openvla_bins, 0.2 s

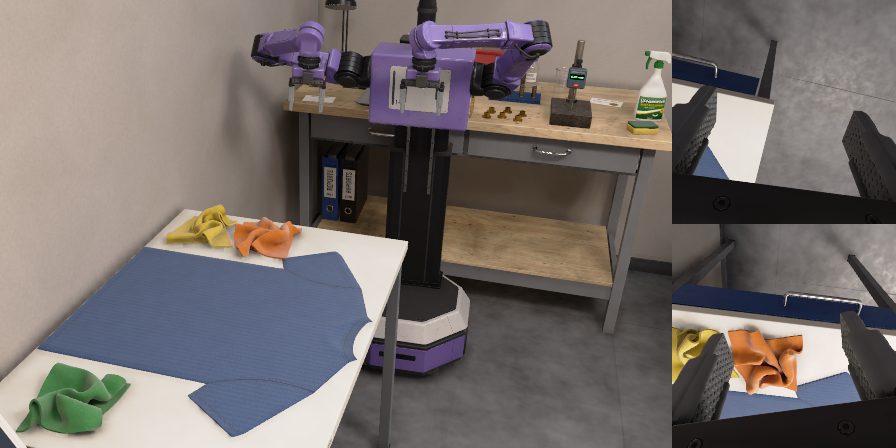R -92 -359 2211, -8 92 38, 100 6 6, 80. L 247 -334 2108, -2 89 46, 98 11 -18, 94. Base. Camera 1159, 2 -89 -46

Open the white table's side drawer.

130 161 129 119 106 124 209 128 128 128 128 128 128 255 128 128 128
